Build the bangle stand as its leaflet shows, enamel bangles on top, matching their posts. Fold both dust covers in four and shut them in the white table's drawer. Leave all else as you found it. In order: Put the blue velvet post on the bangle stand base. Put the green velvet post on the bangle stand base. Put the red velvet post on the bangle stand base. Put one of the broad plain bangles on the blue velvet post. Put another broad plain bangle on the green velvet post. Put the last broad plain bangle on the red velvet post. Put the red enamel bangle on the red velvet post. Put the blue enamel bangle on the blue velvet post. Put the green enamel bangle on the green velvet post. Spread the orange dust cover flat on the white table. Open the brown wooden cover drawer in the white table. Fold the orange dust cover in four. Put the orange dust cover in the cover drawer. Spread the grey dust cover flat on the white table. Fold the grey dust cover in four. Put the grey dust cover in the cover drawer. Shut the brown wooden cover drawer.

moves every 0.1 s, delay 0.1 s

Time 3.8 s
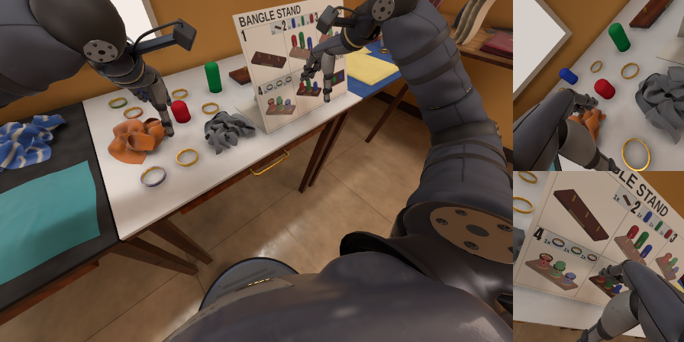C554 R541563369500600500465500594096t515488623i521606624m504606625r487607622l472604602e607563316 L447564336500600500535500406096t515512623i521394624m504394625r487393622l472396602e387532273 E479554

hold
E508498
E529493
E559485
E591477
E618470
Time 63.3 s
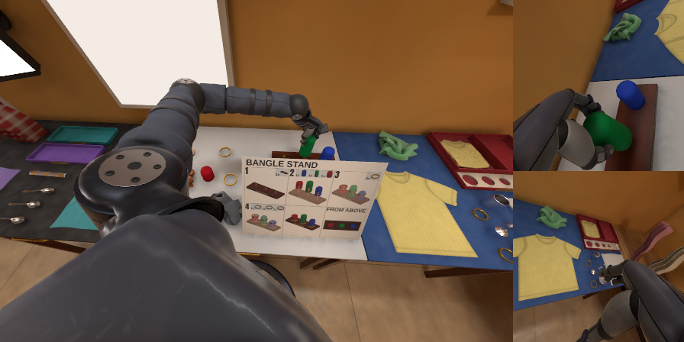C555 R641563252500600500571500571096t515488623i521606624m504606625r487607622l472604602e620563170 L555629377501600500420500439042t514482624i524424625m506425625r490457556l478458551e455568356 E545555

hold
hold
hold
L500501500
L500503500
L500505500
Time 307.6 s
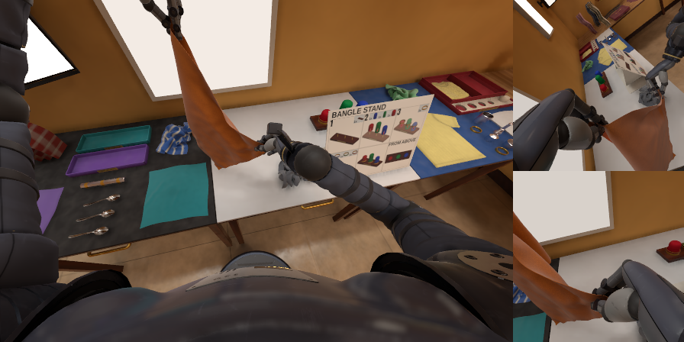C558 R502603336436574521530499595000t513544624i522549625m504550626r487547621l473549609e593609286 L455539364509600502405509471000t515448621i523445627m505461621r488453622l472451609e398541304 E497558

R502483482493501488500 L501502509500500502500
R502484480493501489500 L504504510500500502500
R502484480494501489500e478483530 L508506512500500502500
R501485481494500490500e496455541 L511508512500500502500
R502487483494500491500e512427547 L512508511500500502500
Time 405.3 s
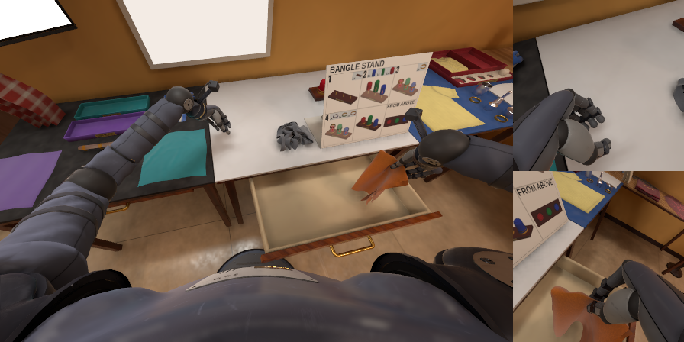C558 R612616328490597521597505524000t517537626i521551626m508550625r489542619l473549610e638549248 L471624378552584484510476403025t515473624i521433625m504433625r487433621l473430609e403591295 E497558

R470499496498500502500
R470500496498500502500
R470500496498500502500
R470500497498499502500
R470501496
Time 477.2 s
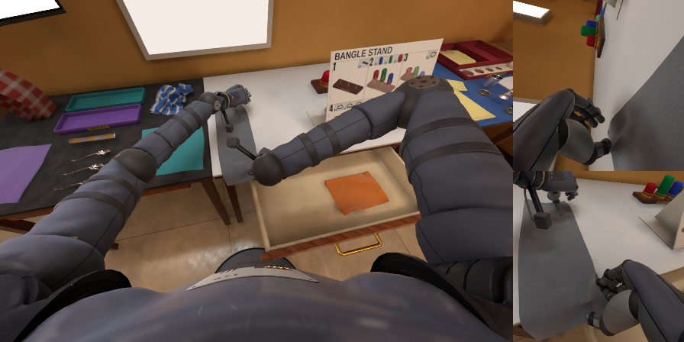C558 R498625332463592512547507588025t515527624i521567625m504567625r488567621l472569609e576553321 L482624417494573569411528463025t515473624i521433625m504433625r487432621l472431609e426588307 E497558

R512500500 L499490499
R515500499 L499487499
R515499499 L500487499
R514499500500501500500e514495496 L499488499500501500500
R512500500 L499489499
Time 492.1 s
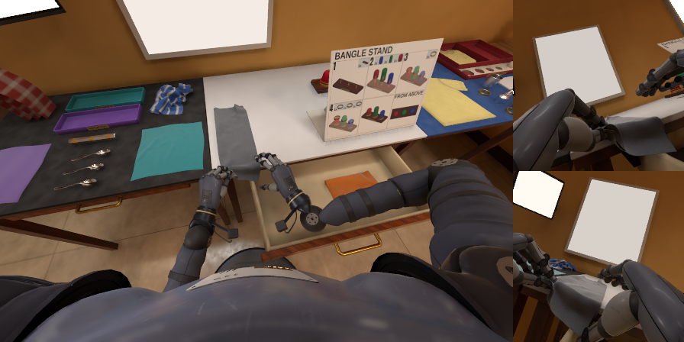C558 R504627329438555557487422561095t515492624i521602625m504602625r487602622l473598605e607584296 L476627326534546582511585448000t515458625i522447626m506447626r487453622l472451609e442624198 E497558

R504503510502502499500
R503504510502501499500
R502505509503501499500
R501506508503502499500e493503504
R500508507502502500500
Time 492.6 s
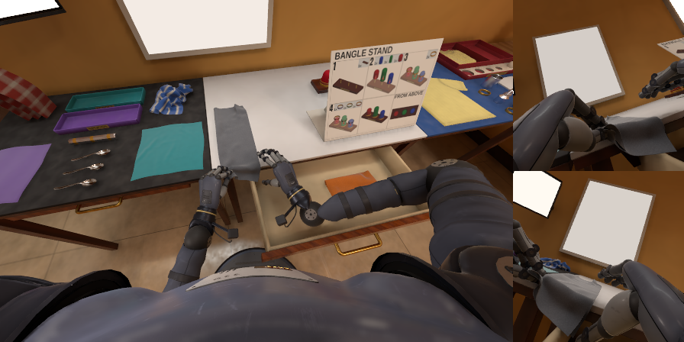C558 R506629334441553561488419558095t515492624i521602625m504602625r487602622l472601604e606584297 L476627326534546582511585448000t515458625i522447626m506447626r487453622l472451609e442624198 E497558

R500509507502502500500
R500509505502501499500
R500508504502501499500
R500506503
R500504502501501500500
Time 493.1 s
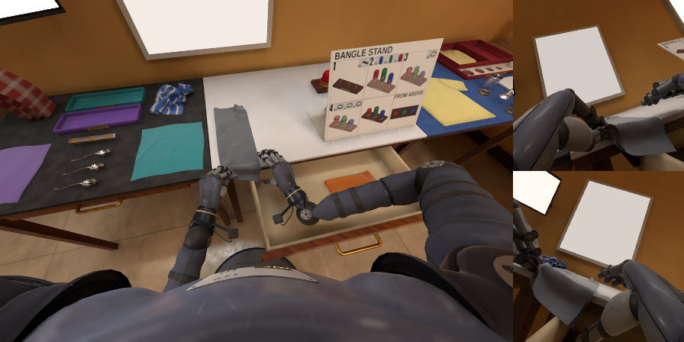C558 R506634337443551564488417555095t515492624i521602625m504602625r487602622l472601604e603587297 L476627326534546582511585448000t515458625i522447626m506447626r487453622l472451609e442624198 E497558

R500502501
hold
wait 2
R498500500
R496501501
R495502502
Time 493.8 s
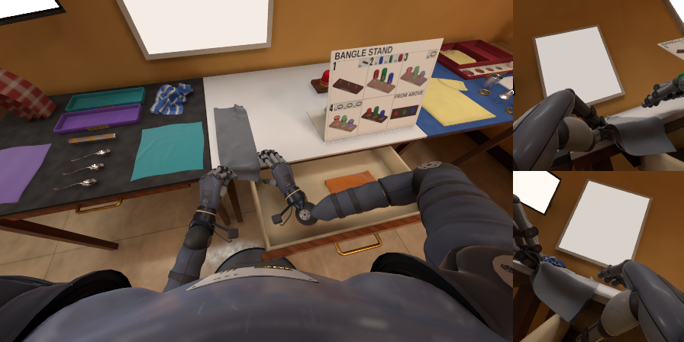C558 R505634338443551565489417555095t515492624i521602625m504602625r487602622l472601604e602588298 L476627326534546582511585448000t515458625i522447626m506447626r487453622l472451609e442624198 E497558

R495502502
R495501502
R495501502
R495501502
R495500502
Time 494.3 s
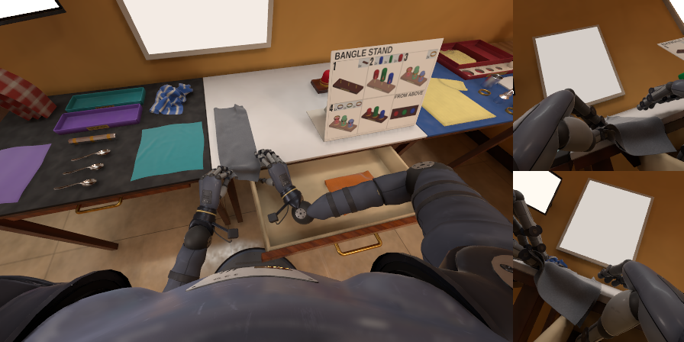C558 R502635339443551565489417555095t515492624i521602625m504602625r487602622l472601604e600590299 L476627326534546582511585448000t515458625i522447626m506447626r487453622l472451609e442624198 E497558

R495500502
R495500502
R495500502e494499505
R495500502
R495499502
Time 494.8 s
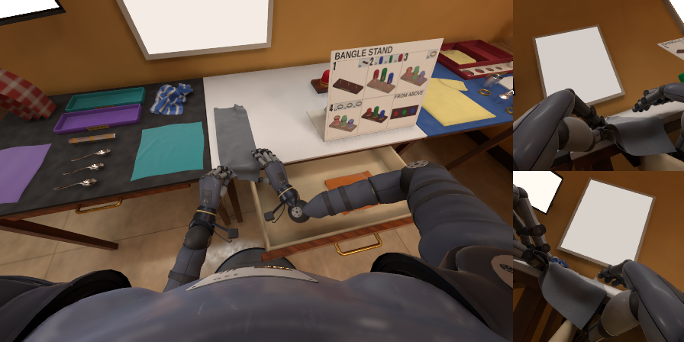C558 R500635340443551565489417555095t515492624i521602625m504602625r487602622l472601604e597590300 L476627326534546582511585448000t515458625i522447626m506447626r487453622l472451609e442624198 E497558

R495499501
hold
R499500500
hold
hold
R500498500t500504500i500496500m500496500r500496500l500498501
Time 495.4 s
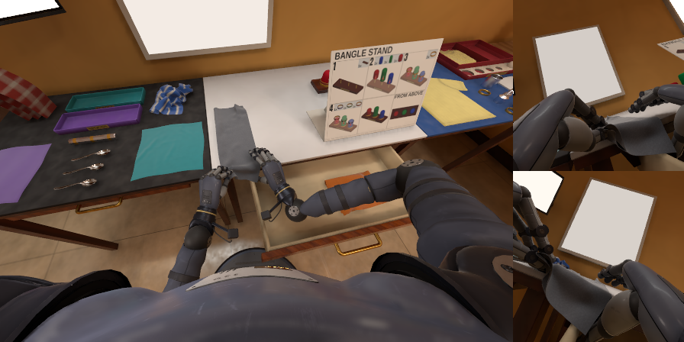C558 R498635340443551565489417555095t515492624i521602625m504602625r487602622l472601604e596590301 L476627326534546582511585448000t515458625i522447626m506447626r487453622l472451609e442624198 E497558

R500496499t500512500i500488500m500488500r500488500l500492504
R500495498t500512500i500489500m500488500r500488500
R501495498t500511500i500490500m500488500r500488500l500492503
R501495498t500511500i500489500m500488500r500488500l500489502
R500496497500499500500t500512500i500489500m500488500r500488500l500489501
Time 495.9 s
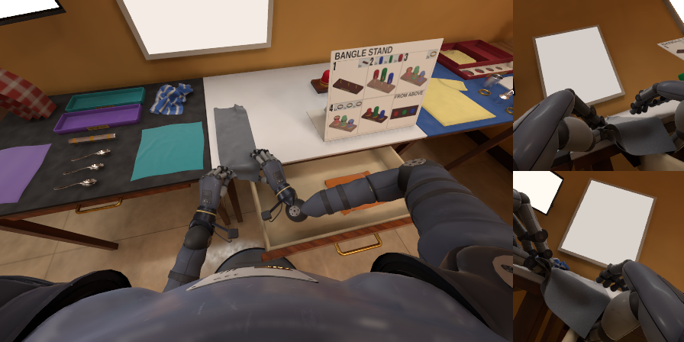C558 R498633340443551565489417555063t515507625i521586626m504586625r488586622l472589609e598589300 L476627326534546582511585448000t515458625i522447626m506447626r487453622l472451609e442624198 E497558

R500496497t500511500i500489500m500488500r500488500l500486500
R500496496501499501500t500510500i500490500m500495500r500495500l500490500
R500496496t500497500i500494500m500495500r500495500l500494500
R499496496500499501500t500502499i500497499r500493500l500494500
R498497495500499501500t500506499i500496499m500495499r500492500l500494500
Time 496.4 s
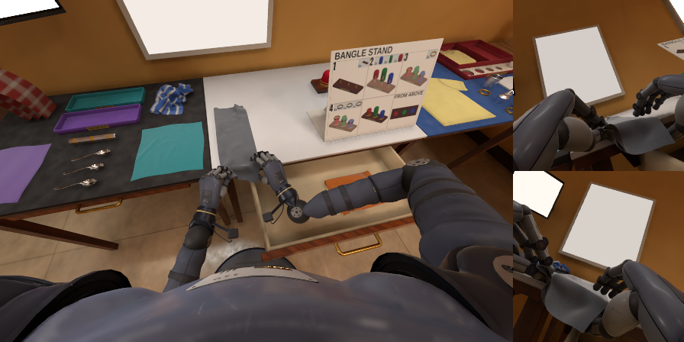C558 R498631338442550564489417554044t515514625i521573626m504574625r488574622l472575609e599589300 L476627326534546582511585448000t515458625i522447626m506447626r487453622l472451609e442624198 E497558

R497498495501499501500t501509499i500496499
R497498495t500503500i500500501m500499500r500502500l500503500
R497498495500499501500t500507499i500498500m500498500r500500499l501500500
R497497495500498501500t501520496i499490498m500494499r500497500l500497500
R497497495t500501500i500501500m500501500r500502500l500502500
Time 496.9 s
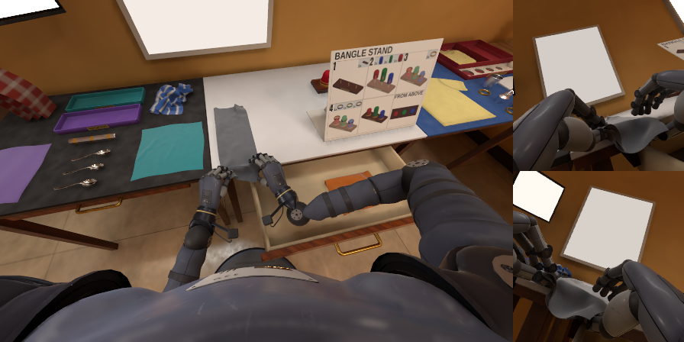C558 R496629335440548563489416553031t515523624i521569625m504570625r488569621l472571609e598590300 L476627326534546582511585448000t515458625i522447626m506447626r487453622l472451609e442624198 E497558

R498496496500499501500
R499496497500499501500
R500496497501498501500r500502500e500496502
R500496497
R500496498
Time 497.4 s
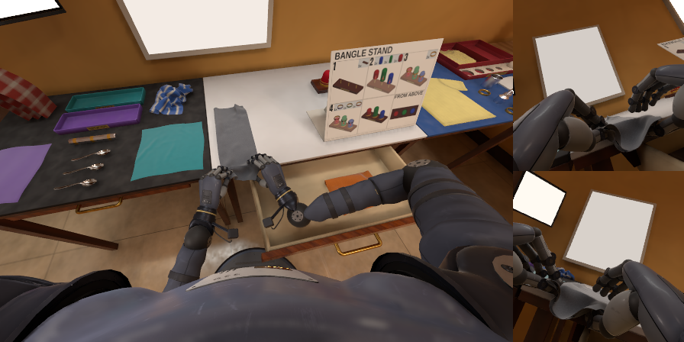C558 R496627333437547562489415552034t515523624i521571625m504572625r487572622l472574609e599589300 L476627326534546582511585448000t515458625i522447626m506447626r487453622l472451609e442624198 E497558

R500496499500499501500
R500497499
hold
hold
Rt500503500i500496500m500496500r500496500l500495500
R500501499t500504500i500495500r500495500
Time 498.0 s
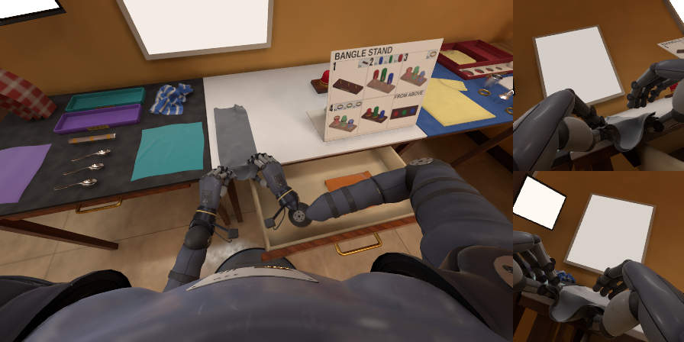C558 R496626332436546562489415552034t515522624i521571625m504571625r487572622l472574609e599588300 L476627326534546582511585448000t515458625i522447626m506447626r487453622l472451609e442624198 E497558

Ri500495500m500496500r500495500l500495500
R500501499t500503500i500495500m500496500r500495500l500495500
R500501499t500503500i500495500m500496500r500495500l500495500
R500501499i500495500m500496500r500495500l500495500
R500501499t500503500i500494500m500496500r500495500l501495500
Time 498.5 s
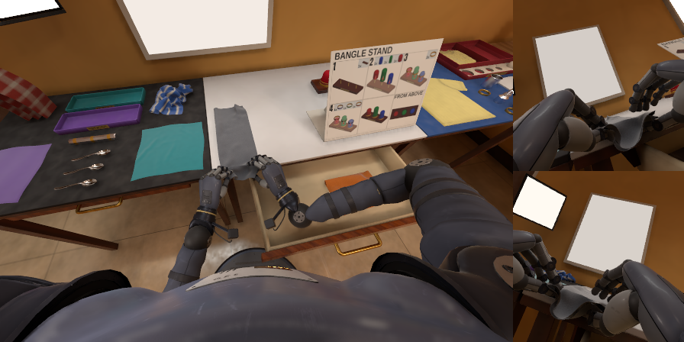C558 R496626332436546562489415552021t515527624i521563626m504565625r488564622l472565609e599589300 L476627326534546582511585448000t515458625i522447626m506447626r487453622l472451609e442624198 E497558

R500501499t500503500i500494500m500496500r500495500l501495500
R500501499t500503500i500494499m500496500r500495500l500495500
R500501499t500504500i500494499m500495500r500495500l500495500
R500501499t500504500i500495500m500495500r500495500l500495500
R500501499t500504500m500495500r500495500l500495500
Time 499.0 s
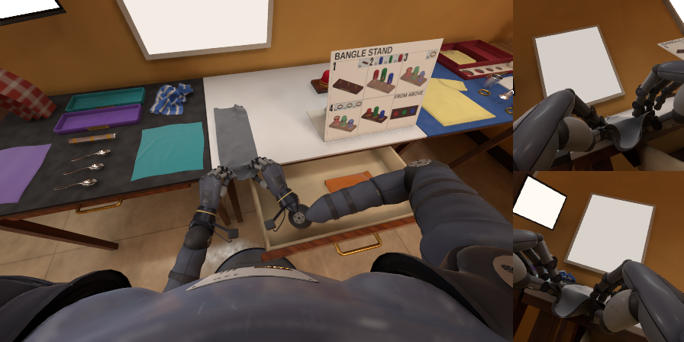C558 R496627331436546562489415552009t515532624i521554625m504558625r487556622l472557609e599589299 L476627326534546582511585448000t515458625i522447626m506447626r487453622l472451609e442624198 E497558

Rt500504500i500496500m500495500r500494500l500495500
Rt500504500i500495499m500495500r500494500l500495500
Rt500504500i500495499m500495500r500495500l500495500
Rt500505500m500495500
Rt500506500m500495500
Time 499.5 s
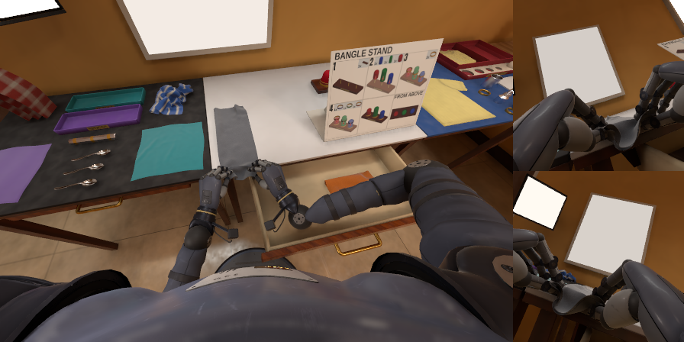C558 R496627331436546562489415552000t515535625i522550626m504551626r487548622l472549609e599589299 L476627326534546582511585448000t515458625i522447626m506447626r487453622l472451609e442624198 E497558

Rt500509497i499495498m500497498
Rt502527489i498485493m501492495
Rt505541478i496477488m501487492
Rt506545474i498474486m501486492
hold
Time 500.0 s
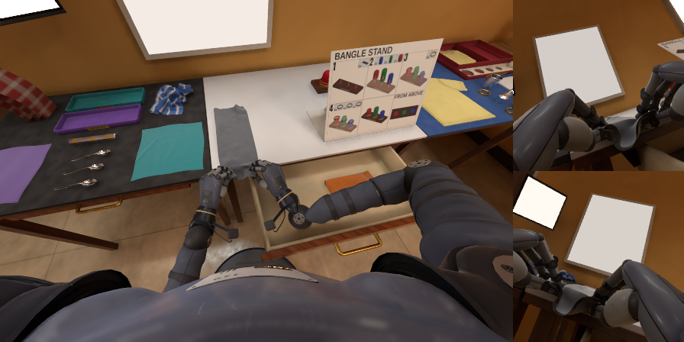C558 R496627331436546562489415552000t515537625i520550625m506550626r487547622l472549609e599589299 L476627326534546582511585448000t515458625i522447626m506447626r487453622l472451609e442624198 E497558

Rt506544475
hold
hold
hold
hold
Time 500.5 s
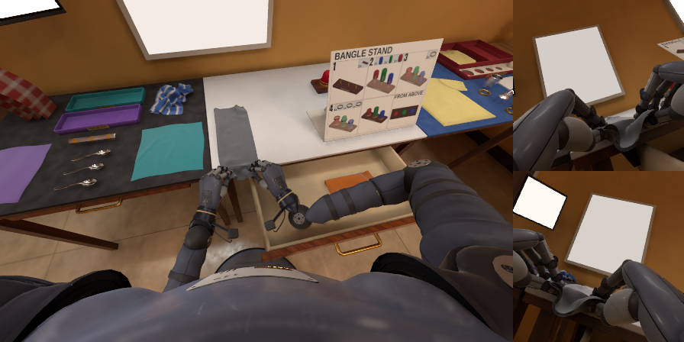C558 R496627331436546562489415552000t516538625i521551626m506551626r487547622l472549609e599589299 L476627326534546582511585448000t515458625i522447626m506447626r487453622l472451609e442624198 E497558

hold
hold
hold
hold
hold
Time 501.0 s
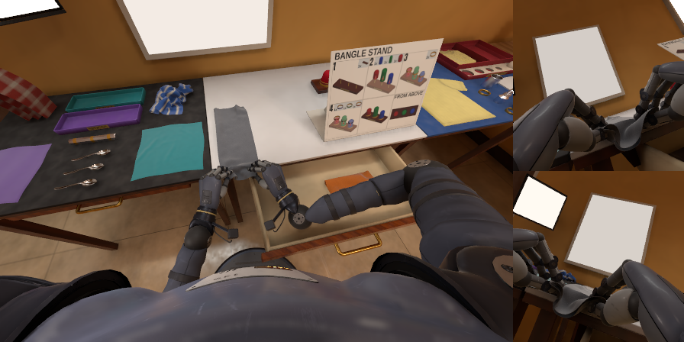C558 R496627331436546562489415552000t516538625i521551626m506551626r487547622l472549609e599589299 L476627326534546582511585448000t515458625i522447626m506447626r487453622l472451609e442624198 E497558

hold
hold
hold
hold
hold
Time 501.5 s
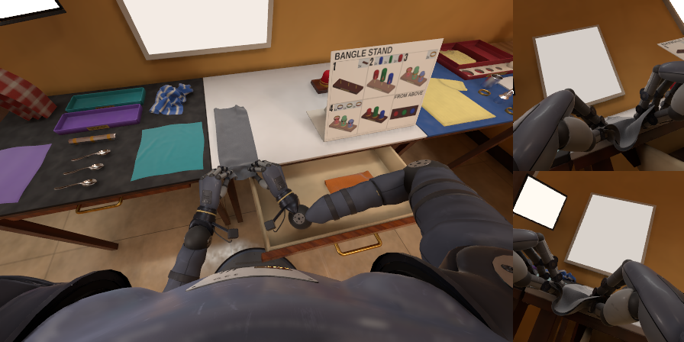C558 R496627331436546562489415552000t516537625i521551626m506551626r487547622l472549609e599589299 L476627326534546582511585448000t515458625i522447626m506447626r487453622l472451609e442624198 E497558

hold
hold
hold
hold
hold
Rt505544474
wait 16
R501495503497500499500 L499495502497501499500
R502489506494500498500 L498489505494501498500
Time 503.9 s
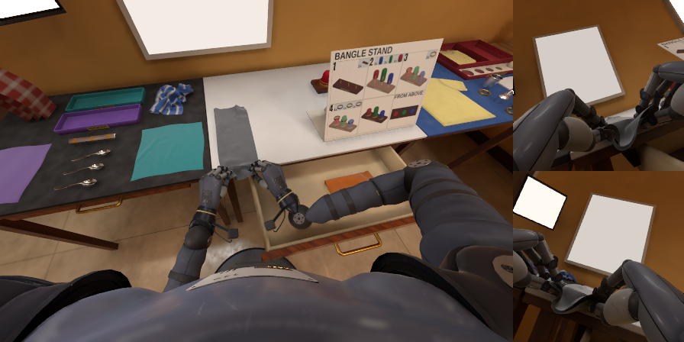C558 R496627331436547561489416553000t517537625i521551626m506550626r487547622l472549609e600588300 L476627327534547582511584448000t515458625i522447626m506447626r487453622l472451609e441624199 E497558

R503483508492500498500 L497483507492500498500
R503479509490500498500e511477505 L497479509490499498500
R502477510489500498500e509473507 L497477510488500498500
R502477511488500498500 L497477510488500498500
R501478510488500497500 L496478509488500497500e502510527
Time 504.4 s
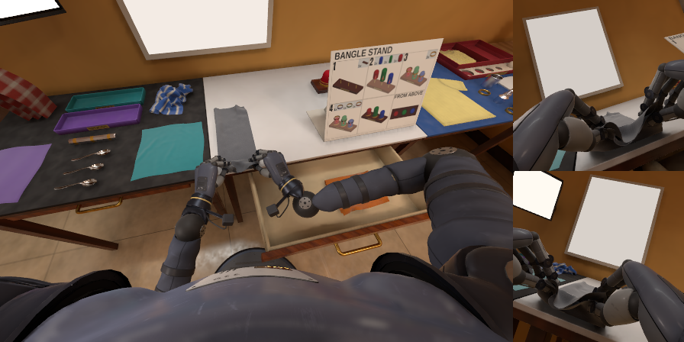C558 R497617336438559552486427567000t517537625i521551626m506550626r487547622l472549609e605576302 L474617331537559572514573433000t515458625i522447626m506447626r487453622l472451609e443627206 E497558

R500480509487500497500 L497480508487500497500e496512533
R499482509487500497500 L497482508486500498500e491511539
R499483509487500497500 L497483509486500497500e489508544
R499483509486500497500 L497484509486500497500e487506549
R499484509486500497500 L497484508486500498500e486503553
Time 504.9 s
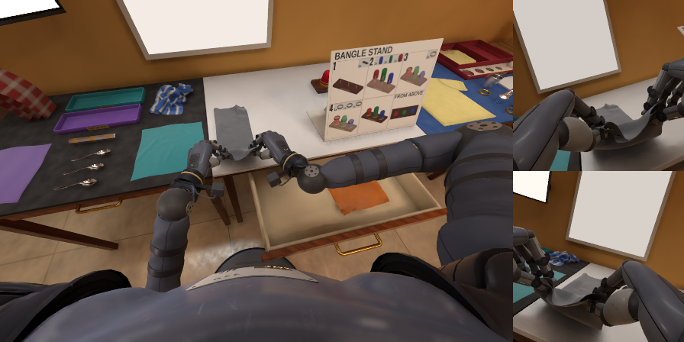C558 R497607340442573535482447583000t517537625i521551626m506550626r487547622l472549609e607560305 L473607335541573555517553417000t515458624i522447626m506447626r487453622l472451609e438632229 E497558

R499484509486500497500 L497484508486500497500e486499555
R499484508486500497500 L497484508486500497500e486494555
R500484507486500496500 L498484506486500498500e486490555
R500484505486500496500 L499484505486500498500e487486553
R500483503486500497500 L499484503485500497500e488483550
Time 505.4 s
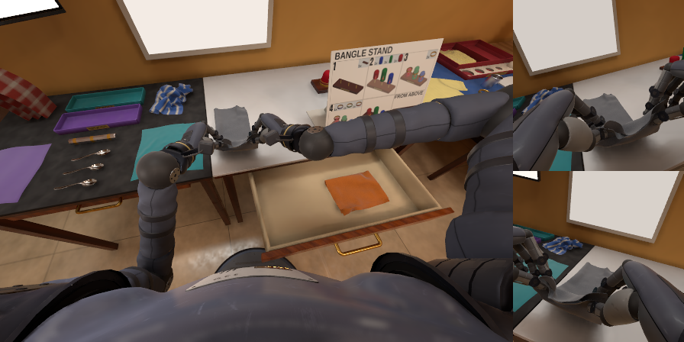C558 R497598344446583514480472594000t517537625i521551626m506550626r487547622l472549609e605541307 L472598338545583534520528406000t515457624i522447626m506447626r487453622l472451609e431628259 E497558

R500483502486500497500 L499483501485501497500e489480547
R500482500486500497500 L500482500486501497500e491478544
R500481499485500496500 L500482500486500498500e492476541
R501482499485500496500 L500482499486500498500e490474538
R500483498486501497500 L500482498486500497500e477469534
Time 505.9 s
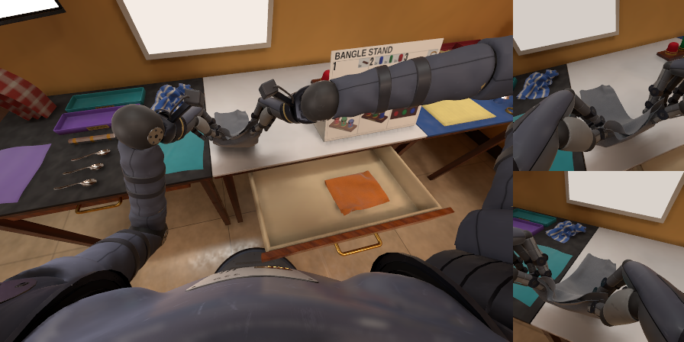C558 R497589344451587490479499598000t517538625i521551626m506550626r487547622l472549609e599520304 L472589338549586511520501402000t515457624i522447626m506447626r487453622l472451609e425616282 E497558

R500485497486501497500 L500484497486500497500e464464528
R501486495486500497500 L500487496486500497500e463463522
R502487489488500498500 L502488490488501497500e469468516
R503489484490499498500 L504488485490501498500e477472512
R504491482492499498500 L504491482493500498500e482479506
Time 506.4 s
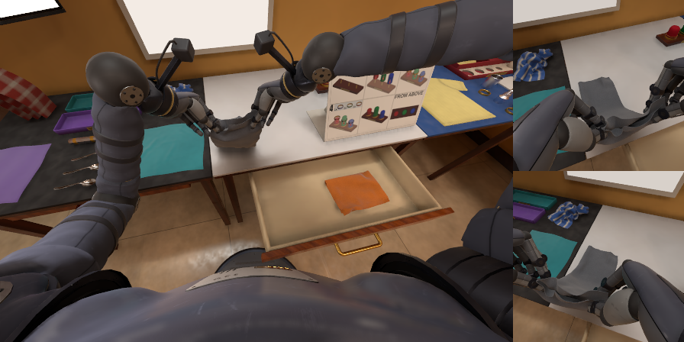C558 R498580339455584470480524595000t517538625i521551626m506550626r487547622l472549609e598513302 L473580333554584490520476405000t515457624i523447626m506447626r487453622l472451609e409597293 E497558

R504495483494500499500 L504495483495500498500e486486502
R503498486496500499500 L503498487496500499500e491490501
R502499491498500499500 L502499491497501500500e494493501
R501499496 L501499495e497497500
R500500498499500500500 Le499499500
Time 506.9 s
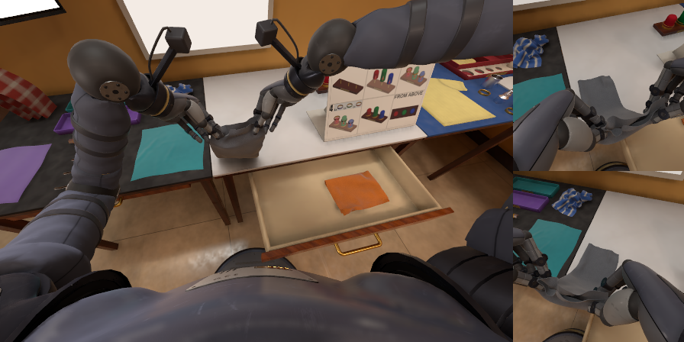C558 R500579332457582463480532593000t517538625i521551626m506550626r487547622l472549609e600512300 L474578326555582483519468407000t515457624i523447626m506447626r487453622l472451609e404593294 E497558

L500500500
hold
hold
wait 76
R500499500 L500499500
R500496500 L500496500e497495502
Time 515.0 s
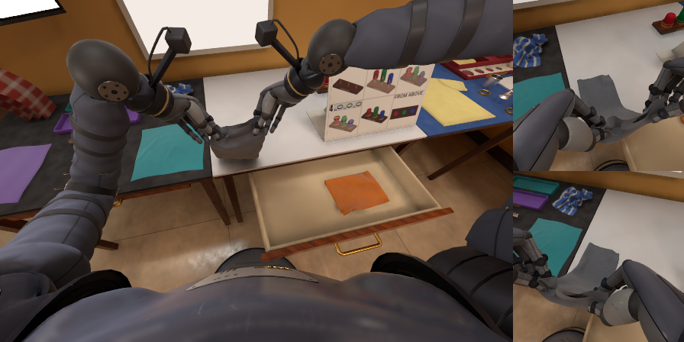C558 R499578331457582462480533592000t517538625i521552626m506550626r487547622l472549609e600512300 L474578326555582483519468407000t515457624i523447626m506447626r487453622l472451609e404593294 E497558

R501491499 L500492499e494489504
R501487498 L500488498e492483506
R501485497 L500485497e491480507
R502487495 L500487495e492482505
R502492493 L501493493500499500500e493487502
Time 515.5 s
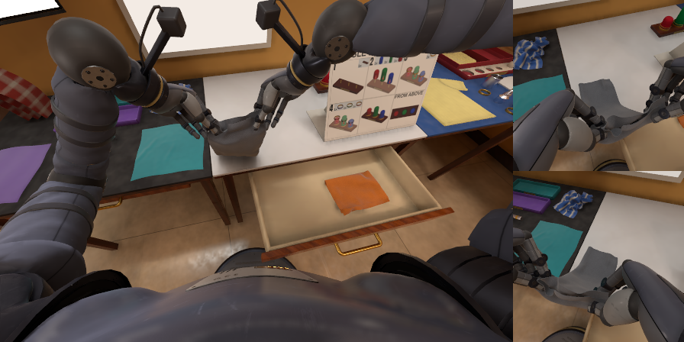C558 R500572330457582462480532593000t517538625i521552626m506550626r487547622l472549609e601510298 L474572325555582483519468407000t515457624i523447626m506447626r487453622l472451609e399584297 E497558

R502503492m500485492 L502503492e489492496
R502512492501500500500 L501511493e485495491
R501516495 L500515495501500500500e483497488
R500516497501500500500 L500516497e484496488
R500517499t505544474 L500517498e484495488
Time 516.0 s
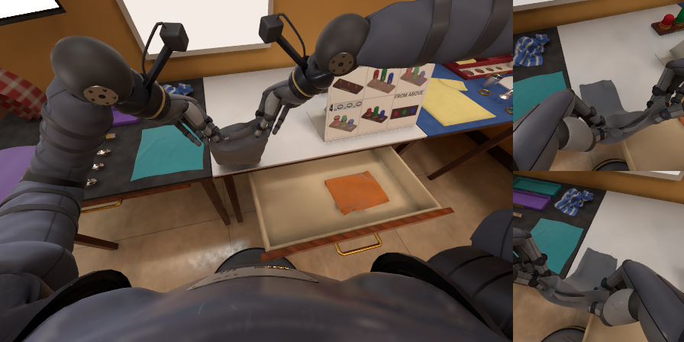C558 R501578327457582463480531593000t516538625i521552626m503549626r487547622l472549609e602511298 L475578321555582484520469407000t515457624i523447626m506447626r487453622l472451609e392581293 E497558

R500517500 L500517500e485496488
R500515501 L499515501e490500490
R500513501 L499513501
R500510501 L500510501
R501506501 L500507501
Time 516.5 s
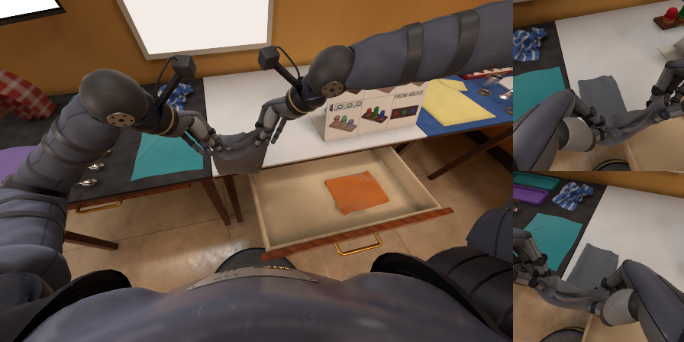C558 R500586327457582463480531593000t516538625i521552626m503549626r487547622l472549609e600514300 L475586322555582484520469407000t515457624i523447626m506447626r487453622l472451609e387581288 E497558

R501503501 L500503501
hold
hold
hold
hold
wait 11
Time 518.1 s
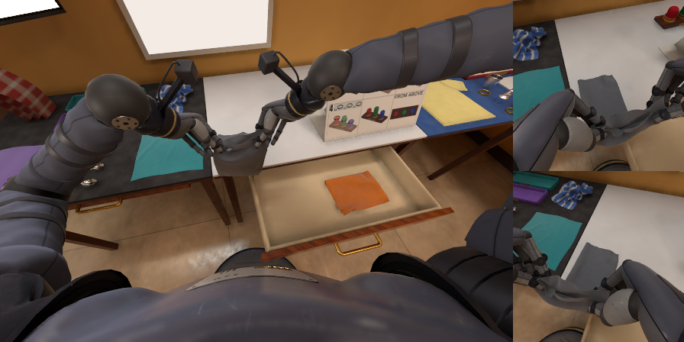C558 R501586327457582463480531593000t516538625i521552626m503549626r487547622l472549609e600514300 L475586322555582484520469407000t515457624i523447626m506447626r487453622l472451609e387582288 E497558

hold
hold
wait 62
R500495500 L499495499
R500490499 L499490499
R501486499 L500486499
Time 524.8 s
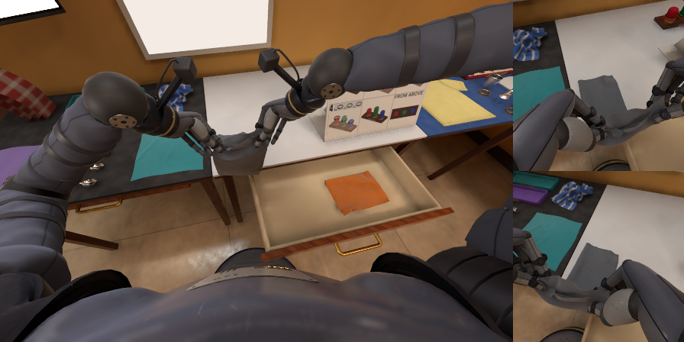C558 R500584327457582463481531593000t516538625i521552626m503549626r487547622l472549609e601513300 L475584322555582484520469407000t515457624i523447626m506447626r487453622l472451609e387581288 E497558

R501483499 L500483499
R500481500499500500500e501492494 L500481499499501500500e499483508
R500481500 L500481499e496477507
R500481499 L499481499e497479506
R500483498 L499483499e497481504
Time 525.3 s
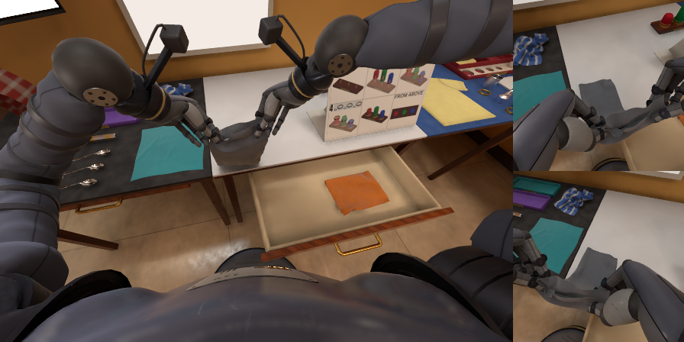C558 R501574327457582463481532593000t516538625i521552626m503549626r487547622l472549609e602510297 L475574321555582483519468407000t515457624i523447626m506447626r487453622l472451609e387571293 E497558

R501493498 L500493498e496486500
R501504498 L500503498e494494496
R500512499 L500512499501501500500
R500517500501500500500 L500517500
R500519500 L499519501
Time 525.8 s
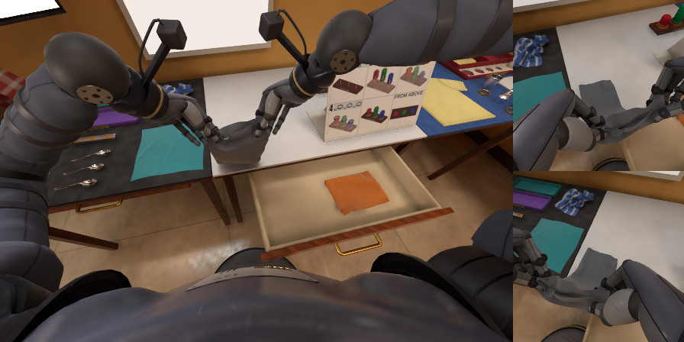C558 R501578326456582463480531593000t516538625i521552626m503549626r487547622l472549609e602510297 L475578321555582483519469407000t515457624i523447626m506447626r487453622l472451609e385570291 E497558

R500518502 L499519502
R500518504 L499518503
R499518505 L499517505
R499517507499500500500 L498517507
R499516509e493506508 L498516509499500500500
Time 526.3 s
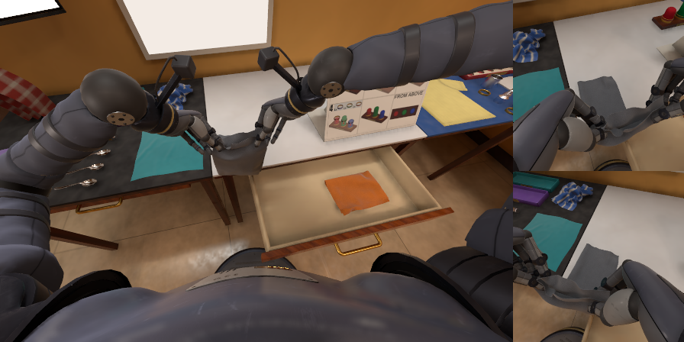C558 R500587328456582463480532593000t516538625i521552626m503549626r487547622l472549609e600515301 L475587323555582483518469407000t515457624i523447626m506447626r487453622l472451609e383575287 E497558

R498514511499500499500e492504508 L497514512498499500500
R497512514498500499500e492506509 L497513514498500500500e502509498
R498511515 L496511515498500500500e503508499
R498510515498500500500 L496510515498500500500e502506499
R497510515498501500500 L497509515498500499500
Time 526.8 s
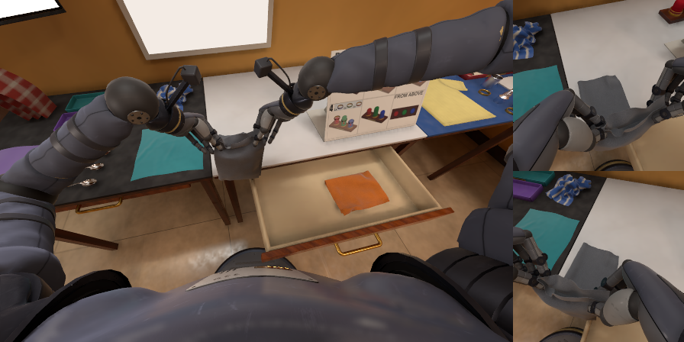C558 R499594336457581460480535592000t516538625i521552626m503549626r487547622l472549609e596519306 L473594331555581480518465408000t515457624i523447626m506447626r487453622l472451609e384579285 E497558

R497510515498501499500 L497509516
R497509515498500499500 L496510516499500500500
R497509515 L496510515498500500500
R497509515499500500500 L496510515498499500500
R497510515499500500500 L497510516
